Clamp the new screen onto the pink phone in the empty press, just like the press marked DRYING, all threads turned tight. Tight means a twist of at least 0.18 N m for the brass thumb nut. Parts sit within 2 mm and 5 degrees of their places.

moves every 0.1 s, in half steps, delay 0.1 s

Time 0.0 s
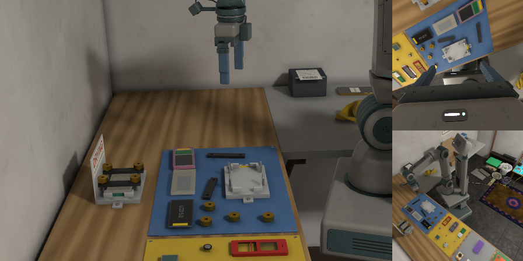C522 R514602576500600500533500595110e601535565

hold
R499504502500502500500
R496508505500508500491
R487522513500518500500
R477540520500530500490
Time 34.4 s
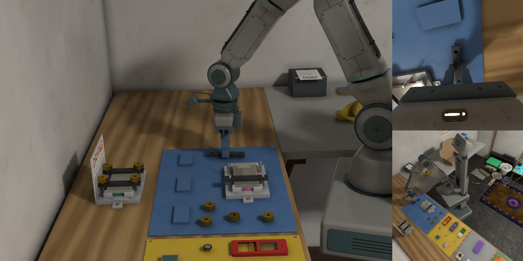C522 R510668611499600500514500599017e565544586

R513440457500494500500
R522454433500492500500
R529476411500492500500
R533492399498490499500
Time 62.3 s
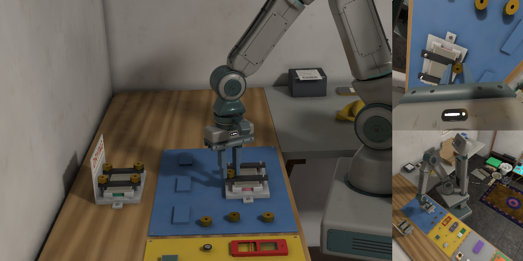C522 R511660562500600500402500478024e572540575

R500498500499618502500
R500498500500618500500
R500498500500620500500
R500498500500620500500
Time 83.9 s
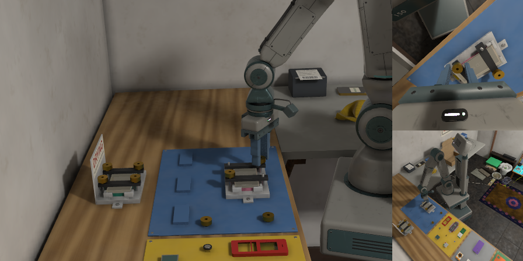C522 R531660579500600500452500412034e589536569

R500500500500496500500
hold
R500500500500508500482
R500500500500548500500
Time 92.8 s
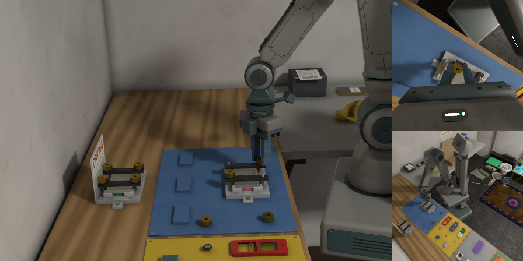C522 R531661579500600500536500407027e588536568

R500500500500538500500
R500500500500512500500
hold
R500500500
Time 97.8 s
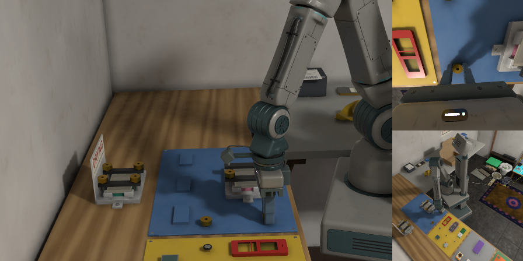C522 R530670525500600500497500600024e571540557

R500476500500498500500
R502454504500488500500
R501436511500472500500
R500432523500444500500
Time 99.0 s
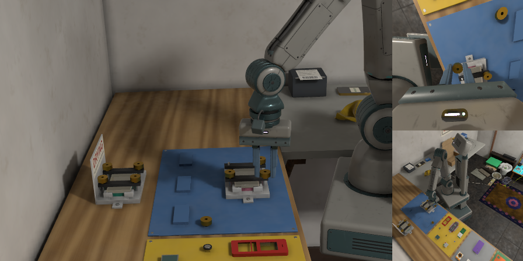C522 R530653546500600499400500509024e593535563

R503500558501392498500
R502500552502392501500
R501502544502392501500
R501510534500396500500
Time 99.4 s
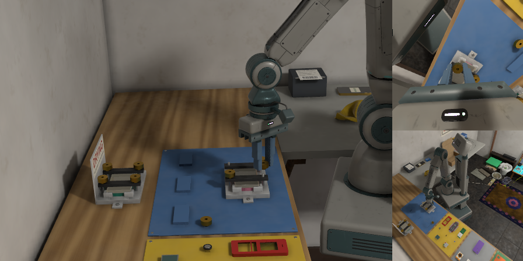C522 R530653559500600499430499429024e596535564

R500520523501406498500
R500522510500432500500
R500520503500460500500
R500510500500482500500
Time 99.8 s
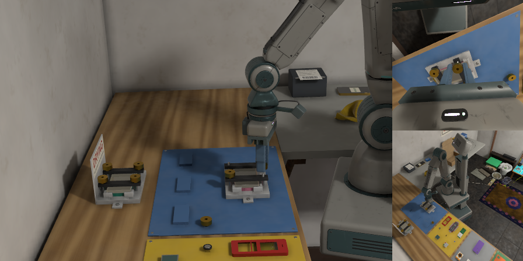C522 R531657562500600500474500404024e592535565

R500504500
hold
hold
hold
R501502498
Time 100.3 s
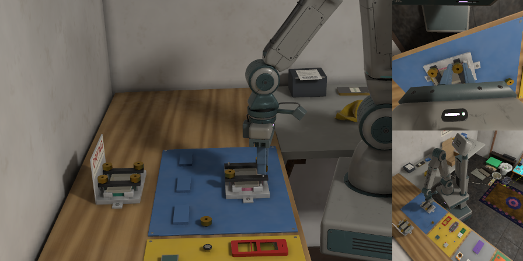C522 R531658562500600500476500403024e591535565

R503504500
R503506500
R500506500
R500506500
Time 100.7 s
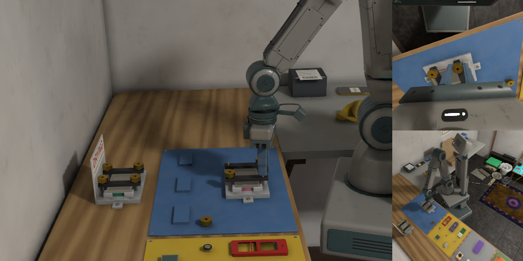C522 R531659561500600500476500403024e590535565

R500504500
R500502500
R500500500
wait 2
R500500500499548502500
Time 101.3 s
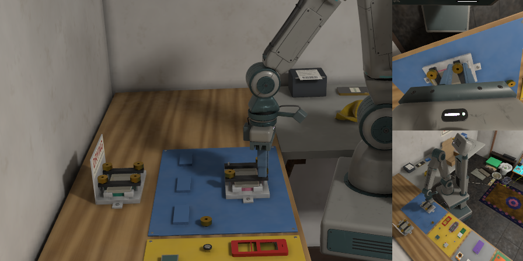C522 R531660562500600500476500403024e590535566

R500500500499596502500
R500500500500616500500
R500500500500618500500
R500500500500620500500
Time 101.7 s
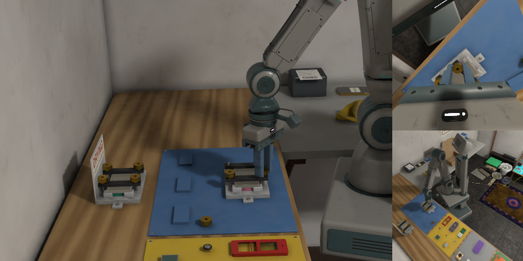C522 R531660561500600500422500437024e590535565

R500500500500620500500
R500500500500618500500
R500500500500618500500
R500500500500620500500
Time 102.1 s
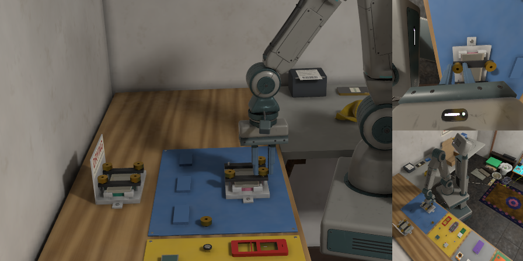C522 R531660561500600500400500508024e590535565

R500500500500620500500
R500500500500620500500
R500500500499620502500
R500500500499620502500
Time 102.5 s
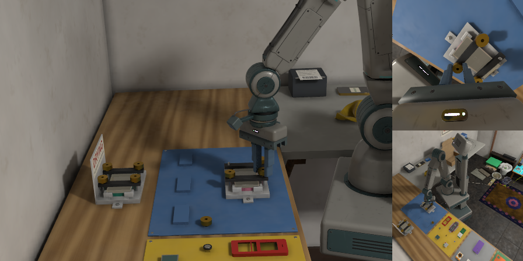C522 R531660562500600500451500587024e590535565

R500500500500618500500
R500500500500618500500
R501500498499620502500
R501500498500620500500
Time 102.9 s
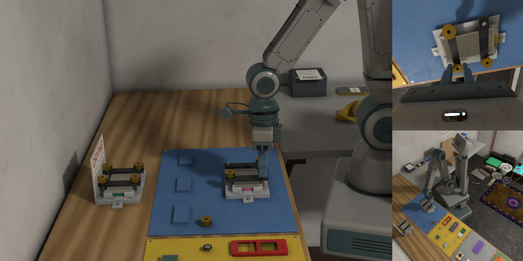C522 R531660562500600500535500594024e590535565

R501500498498620499500
R501500498497620500500
R501500498499620502500
R501500498499618502500
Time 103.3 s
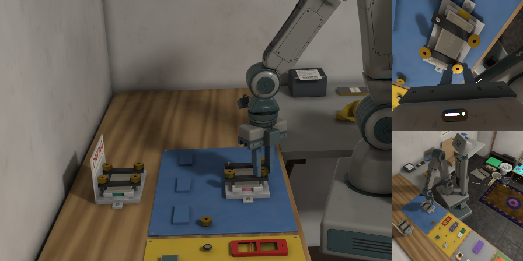C522 R531660562500600500590500543024e590535565

R501500498499618502500
R500500497499620502500
R498500499499620502500
R498500499499620502500
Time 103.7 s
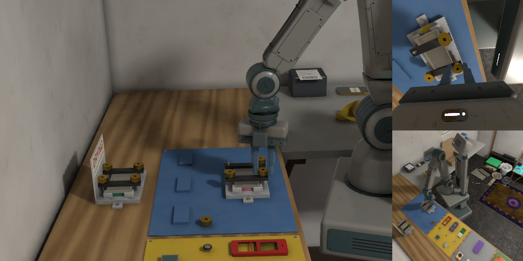C522 R531660562500600500591500459024e590535565

R498500499499612502510
R498500499499578502500
R500500500500530500500
R500500500500464500500
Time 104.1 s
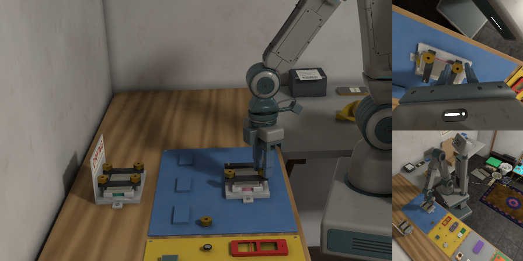C522 R531660562500600500539500408034e590535565

R500500500500410500500
R500500500500384500500
R500500500500380500500
R500500500500380500500
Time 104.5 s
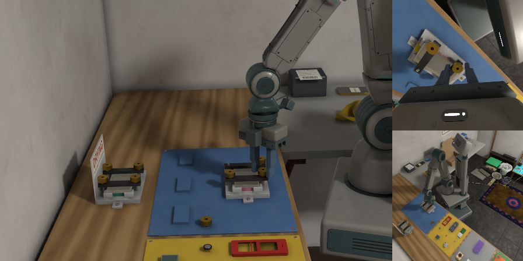C522 R531660561500600500585500447034e589535565

R500500500500380500500
R500500500500378500500
R500500500500378500500
R500500500500380500500
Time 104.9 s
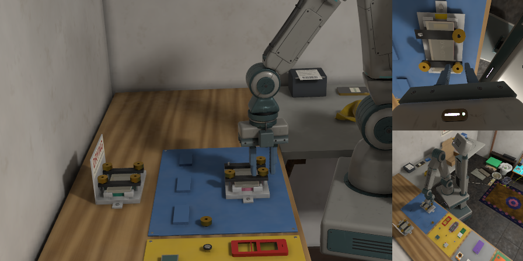C522 R531660561500600500598500521034e589535565

R502500501500380500500
R502500501500380500500
R500500500500380500500
R500500500500380500500
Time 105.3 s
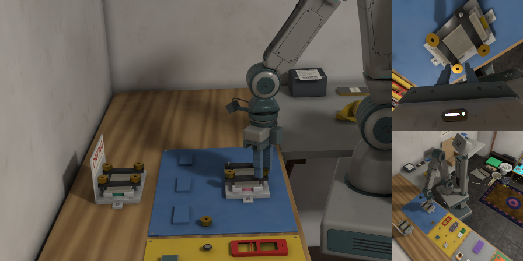C522 R531660562500600499537501593034e589535565

R500500500502380501500
R500500500502380501500
R500500500500380500500
R500500500500380500500
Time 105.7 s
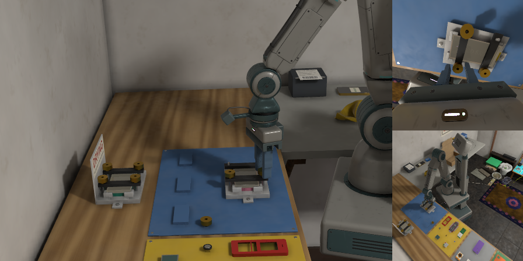C522 R531660561499600500462500592034e590535565

R500500500500380500500
R500500500502380501500
R499500502502380501500
R500500500500378500500
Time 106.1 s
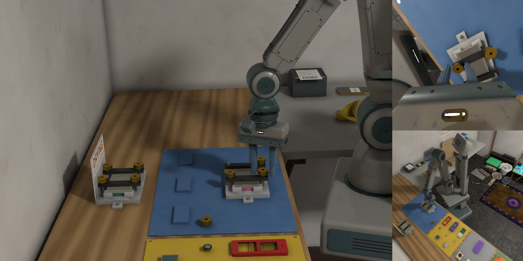C522 R531660561499600499402499520034e590535566

R500498500501378498500
R500500500500380500500
R500500500500380500500
R502500501502380501500
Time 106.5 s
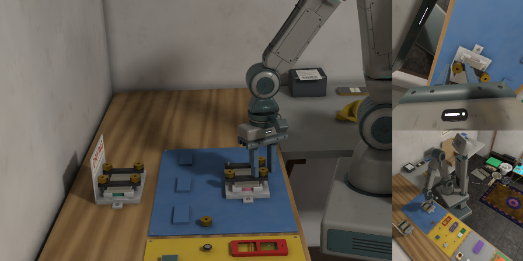C522 R531660561500600499422499437034e589535566

R500500500502388501500
R500500500500428500500
R500500500500472500500
hold
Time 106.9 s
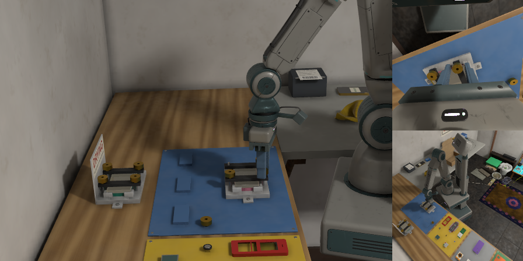C522 R531660561500600500475500403034e589535566

hold
R500500500500548500482
R500500500498598499500
R500500500498618499500
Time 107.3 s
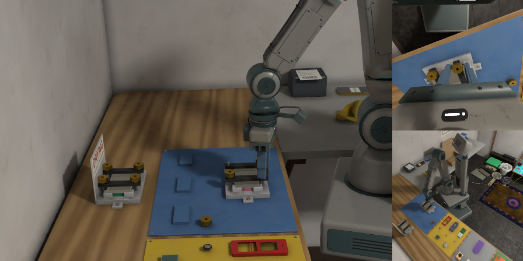C522 R531660562500600500455500410025e590535566

R500500500500618500500
R500500500500620500500
R500500500500620500500
R500500500500620500500
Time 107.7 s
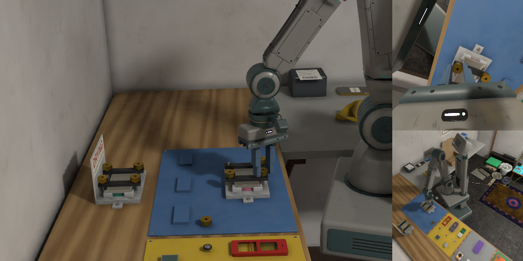C522 R531660561500600500406500466025e589535566

R500500500500620500500
R500500500500620500500
R500500500499618502500
R500500500499618502500
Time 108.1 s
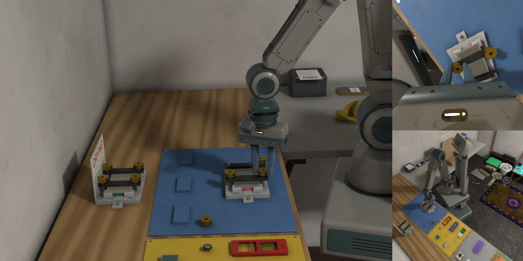C522 R531660562500600500419500559025e589535565

R500500500500620500500
R500500500500620500500
R500500500500620500500
R500500500500620500500
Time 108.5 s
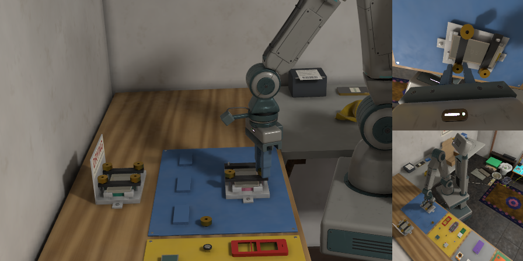C522 R531660562500600500482500598025e589535565

R500500500499620502500
R500500500499620502500
R501500498500618500500
R501500498498618499500
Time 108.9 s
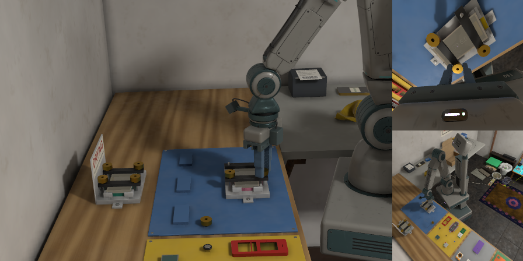C522 R531660562500600500572500570025e589535565

R501500498497620500500
R501500498499620502500
R500500500500620500500
R500500500500620500500
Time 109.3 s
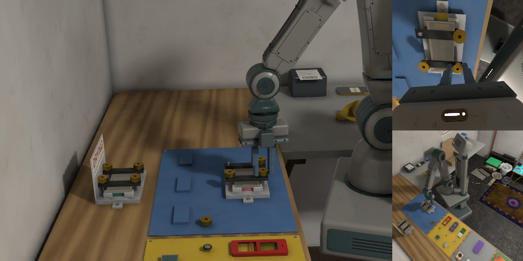C522 R531660562500600500600500501025e589535565

R500500500499620502500
R498500499499620502500
R498500499500612500510
R498500499500576500509
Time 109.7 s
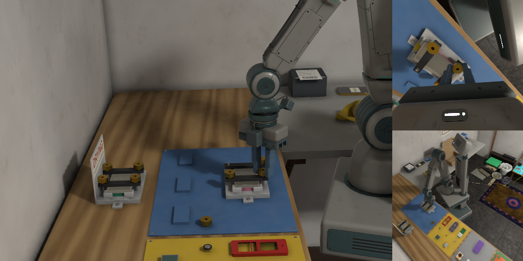C522 R531660562500600500557500418025e589535565

R500500500500528500500
R502500501500464500500
R500500500500410500500
R500500500500384500500
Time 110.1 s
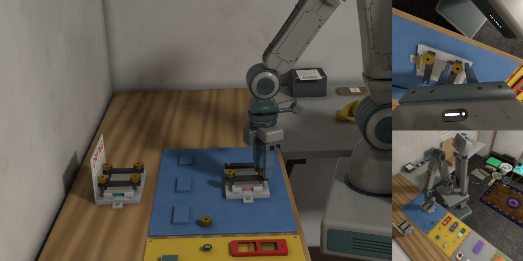C522 R531660562500600500555500416034e589535565

R500500500500380500500
R500500500500380500500
R500500500500380500500
R500500500500380500500
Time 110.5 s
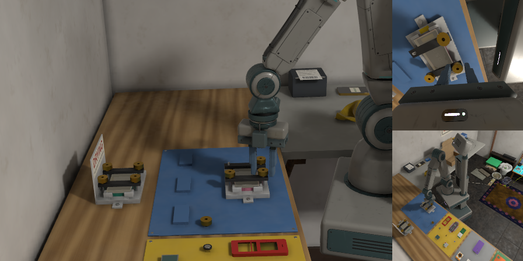C522 R531660561500600500597500477034e589535565

R500498500500380500500
R500500500500380500500
R500500500500380500500
R500500500500380500500
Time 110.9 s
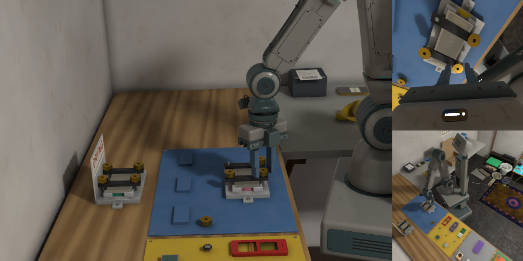C522 R531660561500600500573501569034e589535565

R500500500500380500500
R500500500500378500500
R500500500502378501500
R502500501502380501500
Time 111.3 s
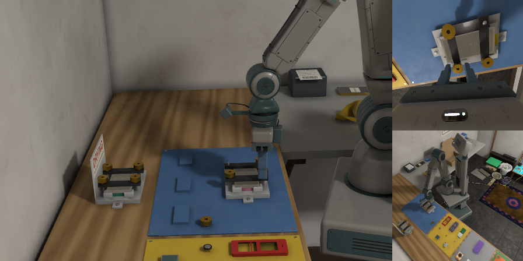C522 R531660561500600499504501600034e589535565

R502500501500380500500
R500500500501380498500
R498500499500380500500
R500500500500380500500
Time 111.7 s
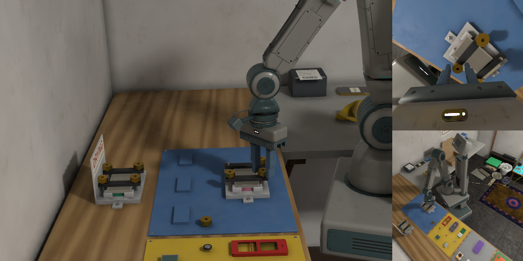C522 R531660561500600499426500567034e589535566

R502498501502380501500
R500498500502380501500
R500500500500380500500
R499500502500380500500
